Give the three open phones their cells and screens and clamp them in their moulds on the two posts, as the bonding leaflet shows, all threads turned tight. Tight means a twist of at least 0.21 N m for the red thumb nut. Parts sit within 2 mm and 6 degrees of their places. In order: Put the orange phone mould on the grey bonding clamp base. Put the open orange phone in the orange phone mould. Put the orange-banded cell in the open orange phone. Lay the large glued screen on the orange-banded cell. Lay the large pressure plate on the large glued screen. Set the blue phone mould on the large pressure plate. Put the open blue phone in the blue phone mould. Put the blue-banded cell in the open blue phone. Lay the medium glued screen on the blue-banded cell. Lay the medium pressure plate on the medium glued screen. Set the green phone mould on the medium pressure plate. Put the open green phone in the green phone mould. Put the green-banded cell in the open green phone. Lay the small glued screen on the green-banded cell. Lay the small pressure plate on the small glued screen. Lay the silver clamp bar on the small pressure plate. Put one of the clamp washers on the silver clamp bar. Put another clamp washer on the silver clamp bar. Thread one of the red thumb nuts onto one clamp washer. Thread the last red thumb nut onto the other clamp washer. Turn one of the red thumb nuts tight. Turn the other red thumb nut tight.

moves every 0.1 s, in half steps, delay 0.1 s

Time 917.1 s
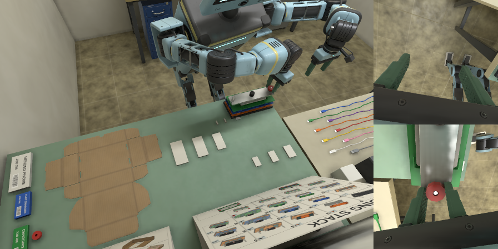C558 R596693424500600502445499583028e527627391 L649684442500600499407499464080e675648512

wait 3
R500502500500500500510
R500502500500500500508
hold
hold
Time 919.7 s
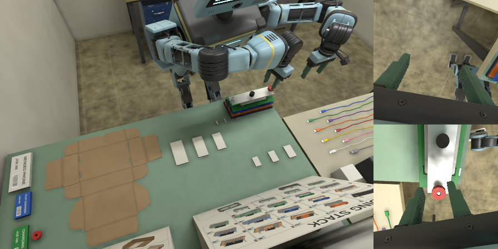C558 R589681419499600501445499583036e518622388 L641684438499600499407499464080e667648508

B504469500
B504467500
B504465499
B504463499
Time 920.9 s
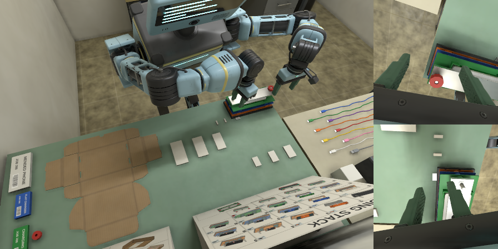C558 R549681393500600501445499584036e479622363 L602683412500600500407499464080e629648482

B503474500
B502477500
B502481500
B502484500
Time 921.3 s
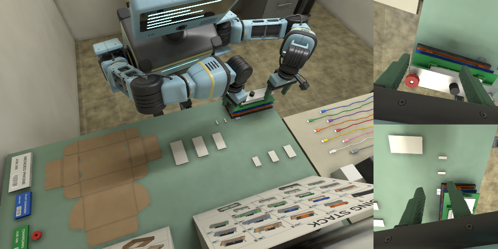C558 R539681387500600501445499584036e469622357 L592684405500600500407500464080e619648475

B502488500
B501492500
hold
hold
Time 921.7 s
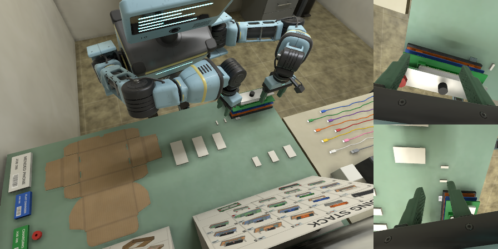C558 R534681383500600501445499584036e464622354 L587683402500600500407500464080e614648472

hold
hold
hold
hold
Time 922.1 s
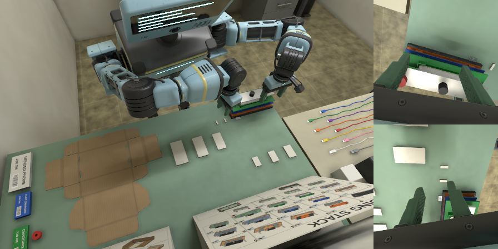C558 R534681384500600501445499584036e464622354 L588684402500600499407499464080e614648472

hold
R478502485
R449504467
R422506446
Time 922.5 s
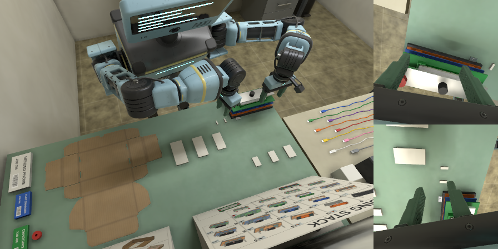C558 R533681383499600501445499584036e462622352 L588684402499600499407499464080e614648472

R402508435
R395508430
R393508431e384506461
R393510431500498502500e380508471
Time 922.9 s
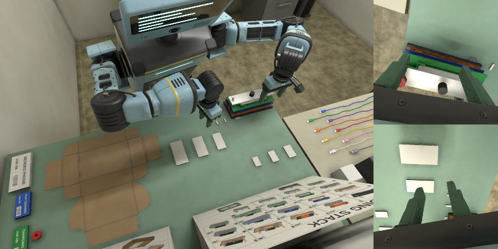C558 R513683369500600501445499584036e441623341 L587684402499600499407499464080e614648472

R393508429e380514479
R393508429e378520488
R393510431e380524497
R393510431e382526507
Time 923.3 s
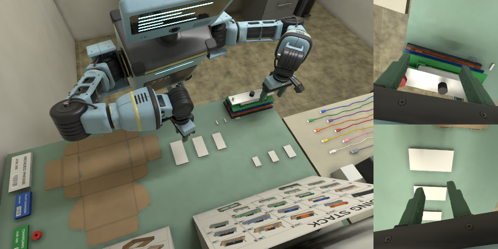C558 R489685354500600501445499583036e415626337 L587684402499600499407499464080e614648472

R395508428500498500500e387526516
R395508428
R393508429
R393508431499498502500
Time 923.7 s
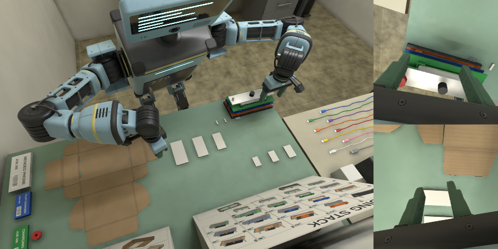C558 R466687339501600502444499583036e389633340 L587683402500600499407499464080e614648472

R395508430
R395508428e429526539
R395508428e439520539
R395508430e447520537
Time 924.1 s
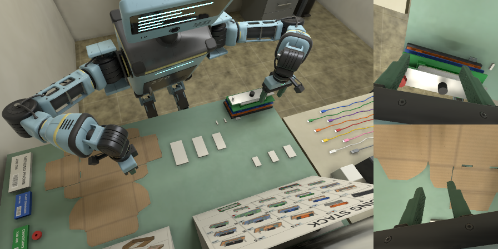C558 R442689323500600501443499582036e370640348 L587684402499600499407499464080e614648472

R395508430500498500500e456522533
R395510428e466516529
R393510429
R395508428
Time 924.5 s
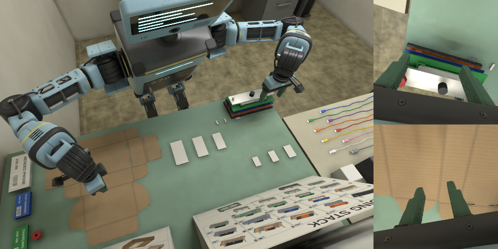C558 R419691308501600502442499582036e360644355 L587684402500600500407499464080e614648472

R395508428
R394508426498498500500
R395508428498498500503
R395510428
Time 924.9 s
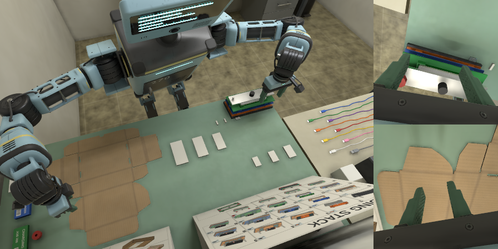C558 R395693292501600502442499581036e358647358 L587684402500600499407499464080e614648472

R399512429e529490475
R411516437
R423518444
R440528454499498502500
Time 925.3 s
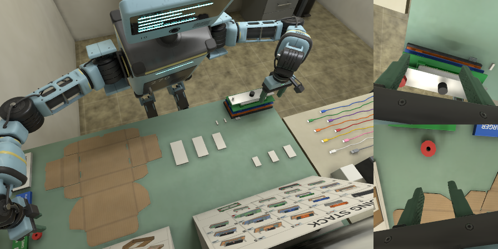C558 R373696278502600501442500581039e363646353 L587684402500600499407499464080e614648472

R469540472
R491540488
R501522496
R503506497
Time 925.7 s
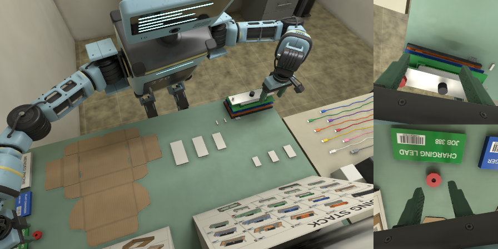C558 R364704272501600501441500581039e369648348 L587684402500600499407499464080e614648472

hold
hold
hold
R502522500
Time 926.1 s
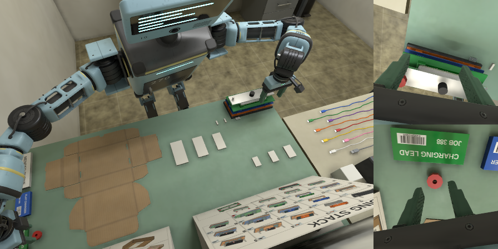C558 R364705271501600501441500581039e369649347 L587684402500600499407499464080e614648472

R502544500
R500548498
R500538498
R502522500
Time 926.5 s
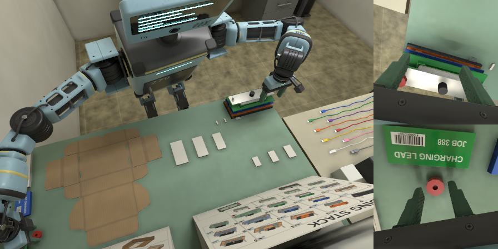C558 R364712271501600501441500581039e370651347 L587684402500600499407499464080e614648472

hold
hold
hold
R500500500500500500484
hold
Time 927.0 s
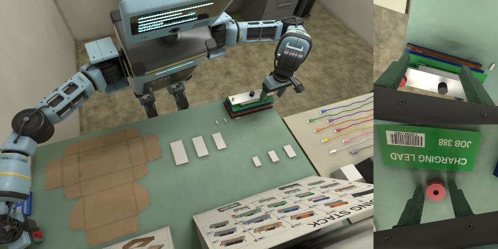C558 R364715271501600501441500581039e370652347 L587684402500600499407499464080e614648472

hold
hold
R498488500
R498464500500500500492
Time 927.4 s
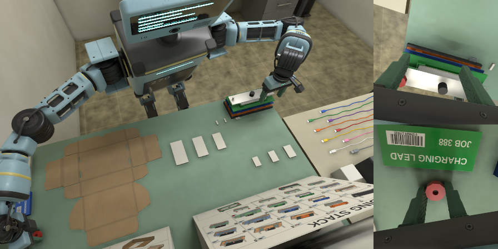C558 R365715271501600501441500581029e370652347 L587684402500600499407499464080e614648472

R500444500
R502436501500498500500
R517442510500494500500
R539458528500488500500
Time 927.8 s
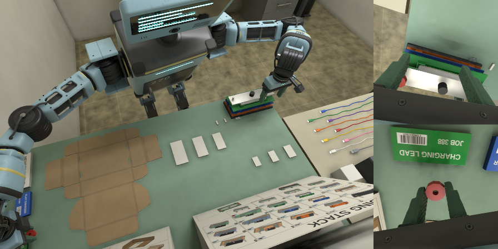C558 R365704271501600500441500581029e369649347 L587684402500600499407499464080e614648472

R555468543502484500500
R570474553502478500500
R589480565500470500500e465496533
R599484573500464500500e470496530
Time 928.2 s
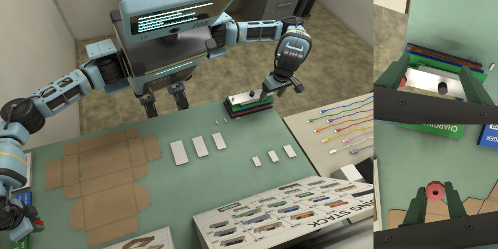C558 R376696280500600501431500573029e361647354 L587683402500600499407499464080e614648472

R605486578501460498500
R605490580503456497500
R607490580502452500500
R609488577502448500500
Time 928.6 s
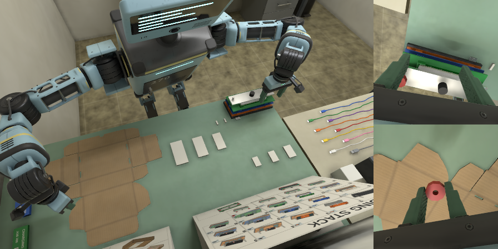C558 R398693296500600500413500549029e356647359 L587684402500600500407499464080e614648472

R609488577502446500500e515486486
R609490579502444500500e526478478
R607490580502442500500
R609490579503442497500
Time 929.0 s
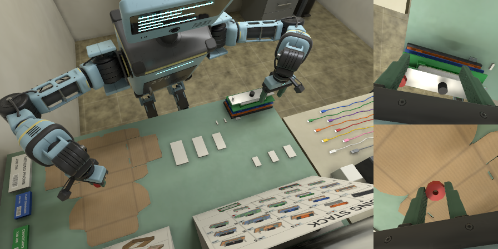C558 R421690313500600500401500511029e359644356 L587683402500600500407499464080e614648472

R609490579503442497500
R609488579502440500500e566472456
R607488578500440500500e576462457
R607488580502440500500
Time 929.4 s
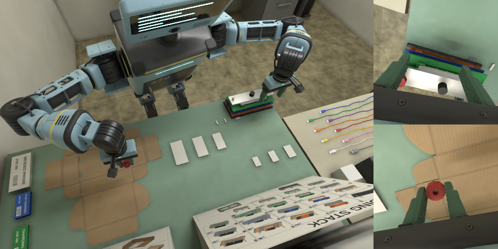C558 R444687330500600501406500467029e371639348 L587684402500600500407499464080e614648472

R607488580502440500500
R607488578501442498500e609472464
R607488578501442498500e615468473
R606488576500444498500
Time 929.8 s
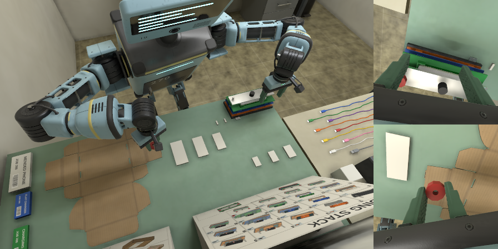C558 R468685347500600501430500429029e392632339 L587683402500600500407499464080e614648472

R607488578500448500500
R607488578502450500500e631482500
R607488578502452500500e628482511
R604488576500454498500e626488522
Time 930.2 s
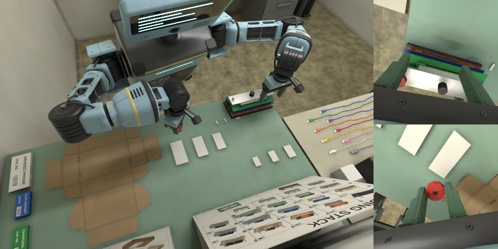C558 R491682364499600501464501407029e420627336 L587684402500600500407499464080e614648472

R605488578500456498500e625492532
R604492576500462498500e621496542
R604498576500466498500e617500551
R592504567500472498500e598502551
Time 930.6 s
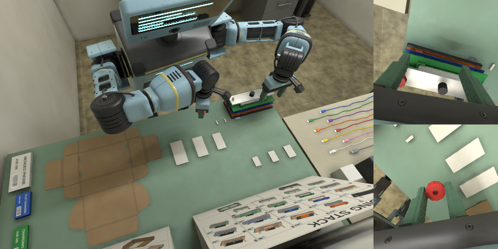C558 R514679381499600501496501400029e448625343 L587684402500600500407499464080e614648472

R569508550500482500500
R541506527502490500500
R514504509501496498500
hold
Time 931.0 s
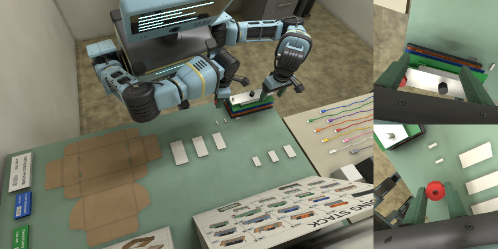C558 R530680393499600501512501401029e465626353 L587684402500600500407499464080e614648472

R500500498
hold
B500502500
B498508500
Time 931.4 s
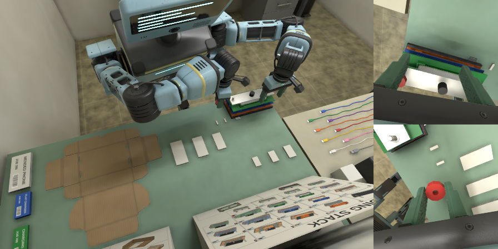C558 R530680393500600501512501401029e465626352 L587684402500600499407499464080e614648472

R500500500 B496515500
B495522500
B494528500
B493531500
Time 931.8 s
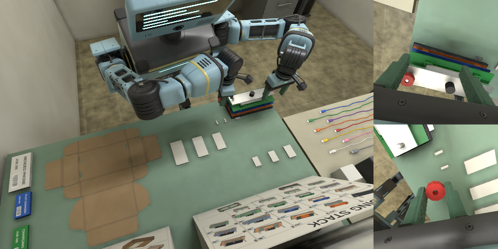C558 R535680396500600502512501401029e469626356 L592683406500600500407500464080e619648476

B493531500
B493529500
B494525499
B495520499
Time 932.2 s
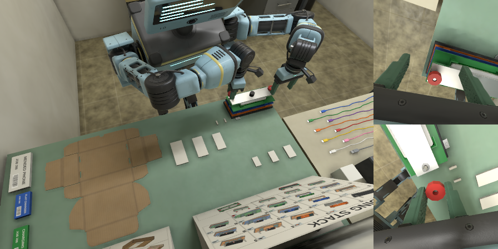C558 R546680405500600501512501401029e480626365 L603684415499600499407499464080e629648485

B497513500
hold
hold
hold
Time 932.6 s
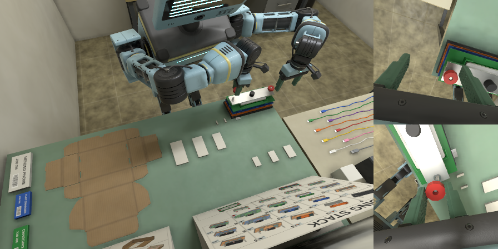C558 R551680410500600501512501401029e485626369 L608684419499600499407499464080e634648489

R495514497 B500501500
R495528497
R495532497
R497528497
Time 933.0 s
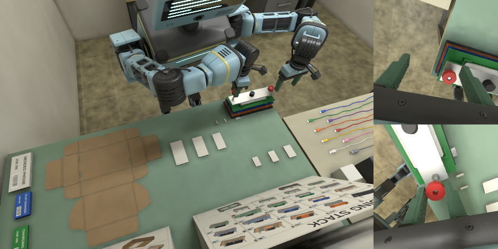C558 R550683409500600501512501401029e485628368 L608684419500600499407499464080e634648489

R498516499
hold
hold
hold
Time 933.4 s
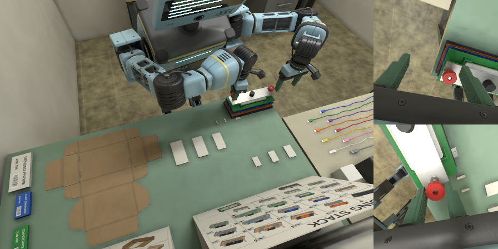C558 R549687408500600501512501401029e485630367 L608684419500600499407499464080e634648489

R502508500
R502514501499500502500
R502518501
R500518502
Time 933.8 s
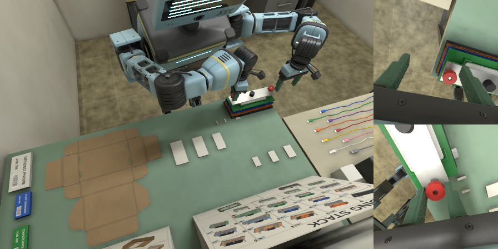C558 R550689409499600501512501401029e485630368 L608684419500600499407499464080e634648489

R500518500
R500516500
hold
hold
